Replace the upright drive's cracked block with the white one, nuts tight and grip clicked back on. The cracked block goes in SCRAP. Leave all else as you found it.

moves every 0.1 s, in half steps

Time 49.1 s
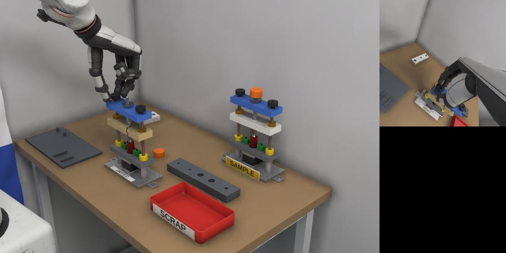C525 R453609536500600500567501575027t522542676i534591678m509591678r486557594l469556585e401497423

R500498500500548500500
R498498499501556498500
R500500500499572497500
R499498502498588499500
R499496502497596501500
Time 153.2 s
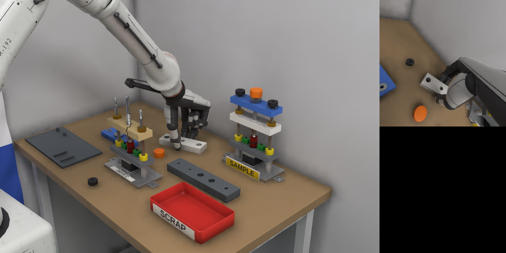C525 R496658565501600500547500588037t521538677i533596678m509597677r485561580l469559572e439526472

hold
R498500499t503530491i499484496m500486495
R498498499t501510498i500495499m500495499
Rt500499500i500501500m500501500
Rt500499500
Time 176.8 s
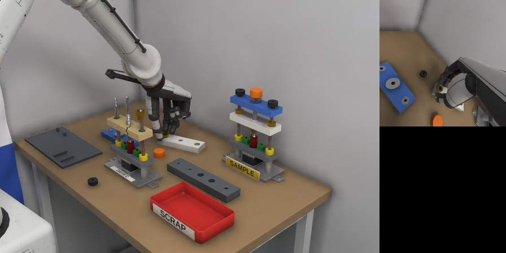C525 R483654572500600500548500588030t521541677i533592678m509593678r486558593l470555584e431522473

R499474497
R498450495
R497424485500502500500
R495408468499506502500
R491400447499510502500
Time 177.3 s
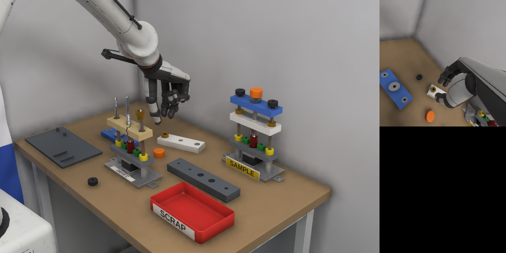C525 R482637567500600501550499586030t521541677i533592678m509593678r486557594l470555585e427514465

R486402430500514500500
R485406423498516499500
R485408421497516501500
R484410418496516503500
R482418412496516503500
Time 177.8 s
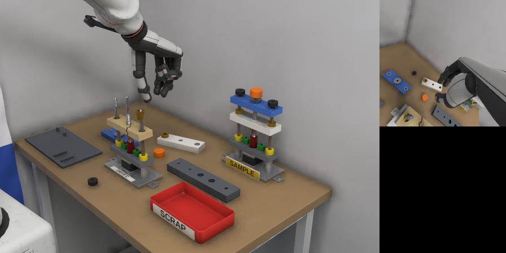C525 R478614549501600502561498579030t521541677i533592678m509593678r486557594l470555585e414501442

R482428405497516501500
R478436399497516501500
R477448398495514502500
R480462404495514502500
R484486422496512503500
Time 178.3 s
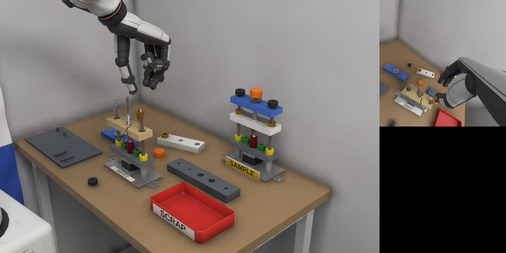C525 R472598521501600502573498568030t521541677i533592678m509593678r486557594l470555585e398497417

R489508446497508501500
R494528469
R499534486
R500524496
hold
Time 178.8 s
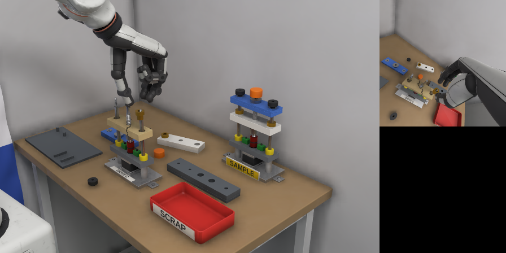C525 R471604515501600500575499567030t521541677i533592678m509593678r486557594l470555585e395497413

hold
R498518495
R495538493
R497540494
R498526499
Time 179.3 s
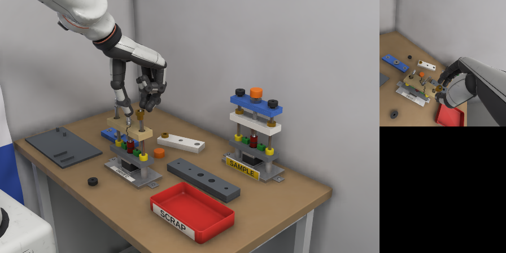C525 R470611515501600500575500567030t521541677i533592678m509593678r486557594l470555585e396497415

R499514497
hold
R501498498
Rt500504500i500497500m500497500
Rt500510500i500491500m500491500
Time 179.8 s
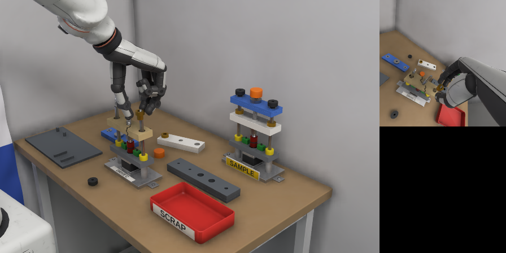C525 R470612515501600500575500567027t521542677i533591678m509591678r486557594l470555585e397497416

Rt500506500i500494500m500495500
Rt501505498i500498499m500499499r500500499l500500499
Rt501506497i499498498m499498497r500500496l500500497
Rt501511496i499495498m499495497l501500496
Rr500500496l501501496
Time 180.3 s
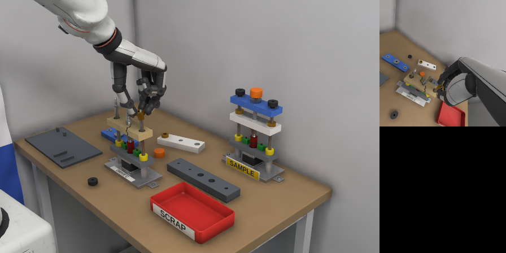C525 R470612515501600500575499567013t522554674i534587678m509588677r486557590l470555581e397497416

Rt501507498i499494498m500494498r500500496l501501496
Ri499494498r500500496l501501496
Rm500494498r500501496
Rt500506498r500501496l500501497
Rr500501496l500501497
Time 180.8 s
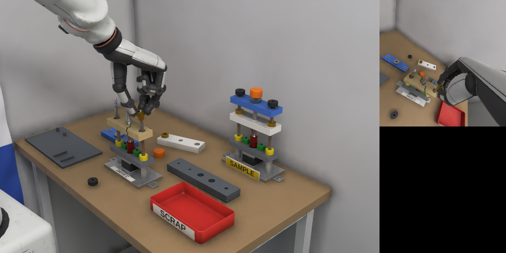C525 R470612515501600500575499567011t522554674i534587677m509587677r486557584l470557576e397497416

Ri499494498r500501496l500501497
Rl500501497
R499492497r499502498
R499484497r499502498l500501499
R499474497t500504499m500494498l500501499
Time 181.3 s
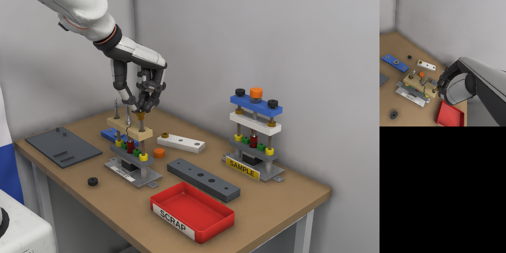C525 R470610515501600500575499567002t522560672i533582676m509584676r486560580l469559573e397497415

R497468496t500502500m500496499r500502499
R498464499i500499500
R500470500t500502500m500499500
R502482501t499492504i501503503m500500503r500496514l501496513
Ri501502503r500496514
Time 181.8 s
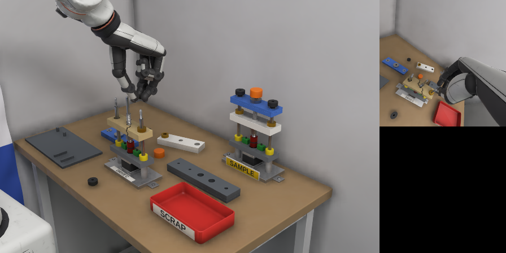C525 R470603515501600500575499567003t522557675i533583677m509581677r486558587l470556578e394497412

Ri501500502m500499502
R499500497t500500501i500499499
Rt500499501i500497500
R500498500t500496500i500502500m500503500
R498496503t500490500i500508500m500509500
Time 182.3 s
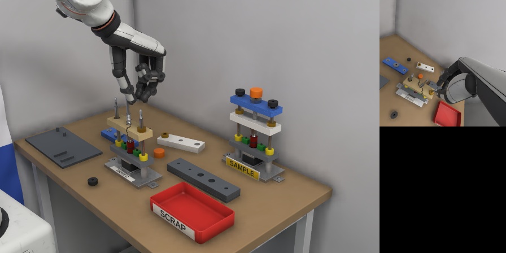C525 R470603515501600500575499567009t521551677i534582678m509582678r486557594l470555585e394497412

R495494509t500485500i500514500m500514500
R490492513t500483500i500517500m500517500
R488490518t500482500i500517500m500518500
R485488524i500512500
R483486527
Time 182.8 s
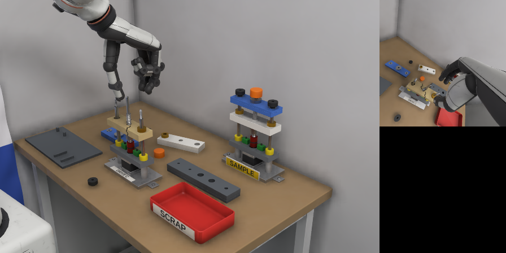C525 R467601520501600500575499567056t521528677i534605678m509606678r486557594l470555585e395497413

R483486527
R484486525
R487490520502502501500
R490496515
R492504510
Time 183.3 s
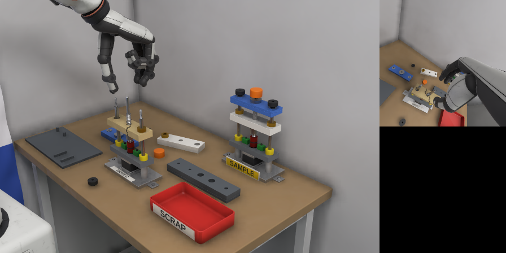C525 R463598526500600500575499566058t521527677i534606678m509606678r486557594l470555585e397497415

R494508506499500502500
R496512503
R500510500
hold
hold
hold
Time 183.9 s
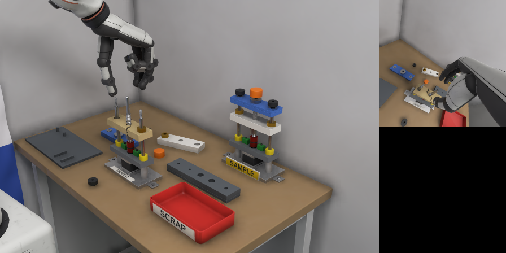C525 R463601527500600500575500566058t521527677i534606678m509606678r486557594l470555585e398497416

hold
R501500498
hold
R501500498
R501500498
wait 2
R498516499497500496500
R497536501494500494500
R497554501494500494500
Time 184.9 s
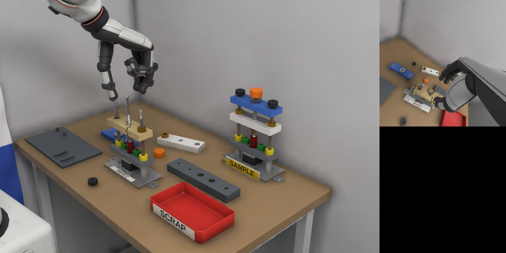C525 R463605526502600498575500566058t521527677i534606678m509606678r486557594l470555585e399497419

R497564501494500494500
R498564499494500494500
R498560499492500493500
R497552501495498493500
R498544499495498493500
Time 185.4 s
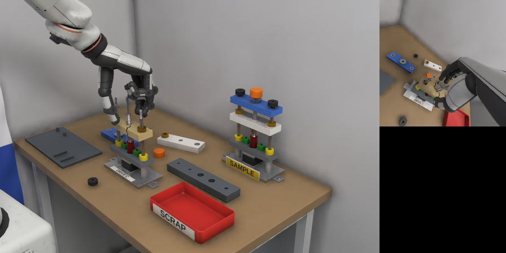C525 R463621527507599491575500566058t521527677i534606678m509606678r486557594l470555585e404497429

R499530497
R499516497
R499506497
hold
hold
Rt500505500i500497500m500497500
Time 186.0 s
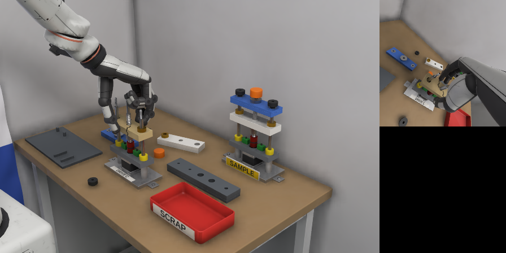C525 R463626527509599490575500566058t521527677i534606678m509606678r486557594l470555585e405498432

Rt500511500i500492500m500492500
R501500498t500513500i500488500m500488500
Rt500505500i500490500m500489500
Rt500498500i500499500m500499500
Rt502520495i499492498m500493497r500500498l500501498
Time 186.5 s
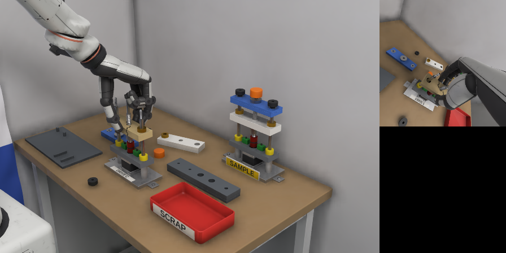C525 R463626527509599490575500566041t521534677i534596678m509596678r486557594l470555585e405498433

Rt504541486i498484495m499485493r500500496l501500496
Rt506554477i497475492m499477490r500500496l501501496
Rt506552478m499476490r500500496l501501496
Ri496473491m499474489r500500496l501501496
Rm499475490r500500496
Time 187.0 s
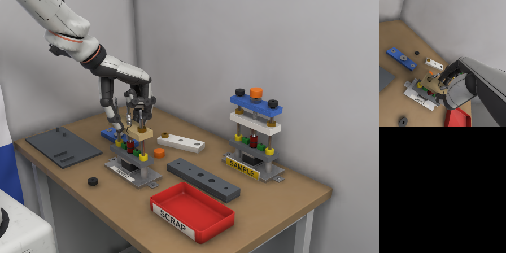C525 R463626527509599490575500566037t521539676i534597678m509597678r486557588l470557579e405498433

Rt505547481i497475492m499477490r500501496l500501497
Rt504541485i498478494m500480493r500501496l500501497
Rt504537487i498481494m500482493r500501496l500501497
Rt503533489i498483495m500484494r499501496l500501497
R501496498t503529491i498485496m499486495l500501497
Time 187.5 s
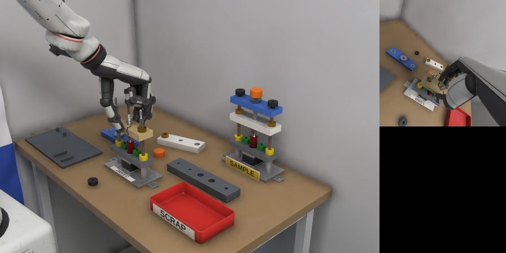C525 R463626527509599490575500566037t521538676i534597678m509597678r486558582l470558574e405498433

R501492498t502527492r499502498
R500486500t503529492l500501499
R498478499t503534489i498482495m499483494r500502499
R499470497t504540486i497480494m499481493r500502499
R501462498t504541485i497479494m499480492
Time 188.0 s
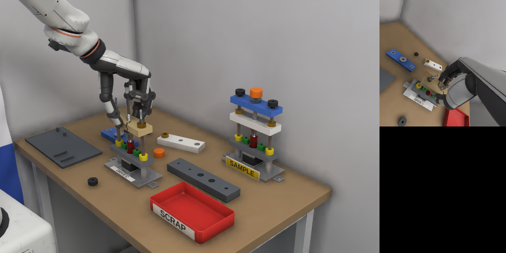C525 R463622527509599490575500566038t521538676i534597678m509597678r486560580l469560572e404497430

R501458498t504542485i497478494
R501462498t504543484
R501466498m500479492
R501476498
R500484500500502500500t504541485i497479493m499480492
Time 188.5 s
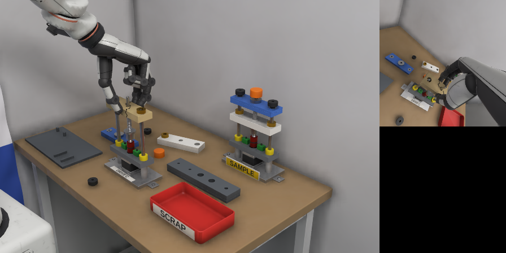C525 R463613527509599490575500566037t521538676i534596678m509597678r486561579l469560572e402497425

R500494500500510500500t504539486i497480494m499481493
R501498498500516500500t504538487
hold
R501500498
R499504497
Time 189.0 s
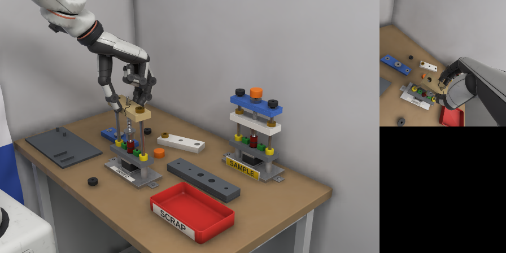C525 R463613527508599489580500560037t521538676i533596678m509597678r486561579l469560572e402497426

R499510497
R499514497
R501516498
R499518497
R499522497t505537488i498481495m499482493
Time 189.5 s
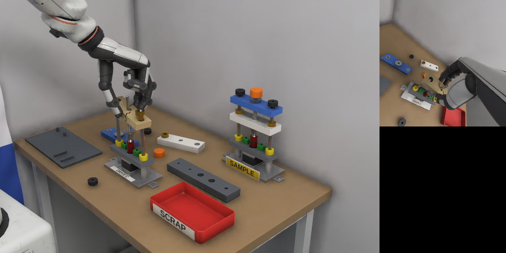C525 R463616527508599490580500561037t520538676i533596678m509597678r486561579l469560572e403497428

R499528497498496499500
R500528500498490499500
R499526497500490500500t505536488
R499526497502492501500
R499522497i498482495m499483494
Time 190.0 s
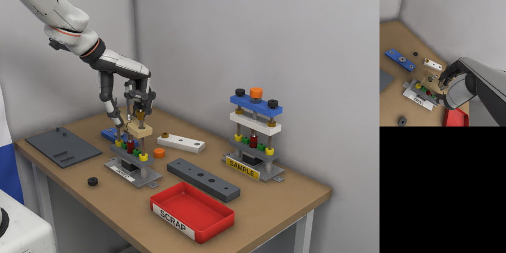C525 R463623527509599489575500566037t521538676i533596678m509596678r486561579l469560572e404498431

R499518497
R501510498
hold
hold
Rt504528492i499486496m500487496
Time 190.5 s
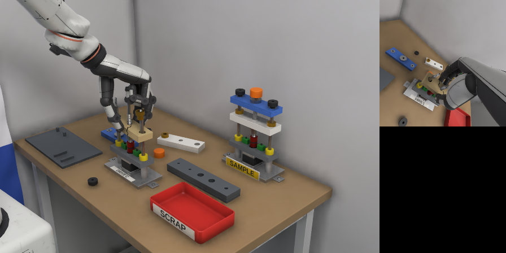C525 R463626527509599490575500566037t521538676i533597678m508596677r486561579l469560572e405498433

Rt501510498i500495499m500495499
Rt500499500i500501500m500501500
Rt500499500
R499500497t500499500i500502500m500502500
Rt500499500i500502500m500502500
Rt500494500i500506500m500506500r500499502l500499502
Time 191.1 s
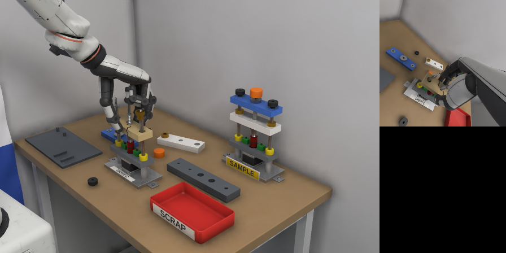C525 R463626527509599490575500566043t521535677i534599678m508599678r486561579l469560572e405498433

Rt500489500i500508500m500510500l500500504
Rt501492500i500506500m500507500r500497508l501497507
Rt501497500m500502500r500498506l502496506
Rl501497506
Rr500500503l501499505
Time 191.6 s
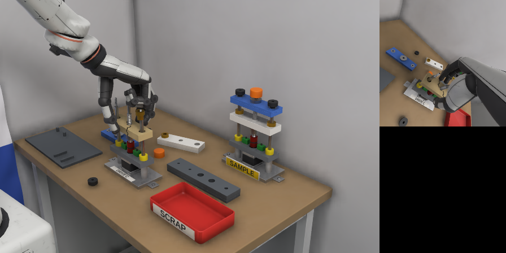C525 R463626527509599490575500566059t521526677i534606678m508607678r486558587l470555580e405498433

Rr500500503l501500503
Rm501500500r500500503l501500503
Rr500500503
R501496498r500500503
R501484498502500501500r500500503
